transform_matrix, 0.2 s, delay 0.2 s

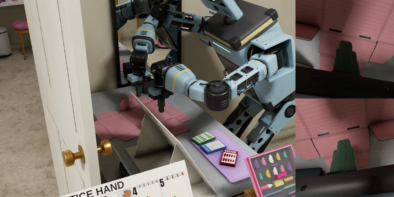R 571 -121 72, 4 -10 -99, 97 25 1, 0. L 521 79 72, 1 0 -100, -97 -24 -1, 0. Base. Camera 1030 1490 875, -27 -85 -44, -95 32 -3
right matrix: -0.246 0.969 0.037 0.571 0.964 0.249 -0.097 -0.121 -0.103 0.012 -0.995 0.072; gripper: 0.000
left matrix: 0.237 -0.972 0.009 0.521 -0.972 -0.237 -0.003 0.079 0.005 -0.008 -1.000 0.072; gripper: 0.000
base: 0.000 0.000 0.000

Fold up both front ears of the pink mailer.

right matrix: -0.236 0.968 0.087 0.519 0.916 0.251 -0.312 -0.199 -0.324 0.007 -0.946 0.052
left matrix: 0.232 -0.972 -0.044 0.438 -0.952 -0.236 0.195 0.124 -0.200 -0.003 -0.980 0.051
